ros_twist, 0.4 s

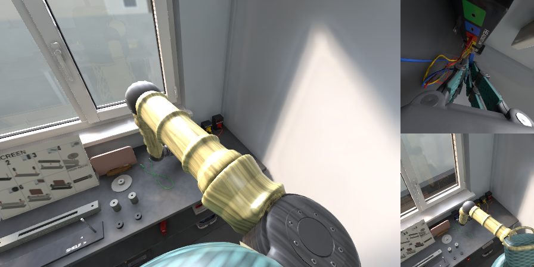R 742 -564 78, -4 -98 -18, 17 -19 97, 8. Camera 111 -59 845, 54 -53 -66, -70 -72 0

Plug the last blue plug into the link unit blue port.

twist: {linear: {x: 0.038, y: -0.025, z: -0.063}, angular: {x: -0.31, y: -0.40, z: -0.04}}
gripper: {position: 0.000}
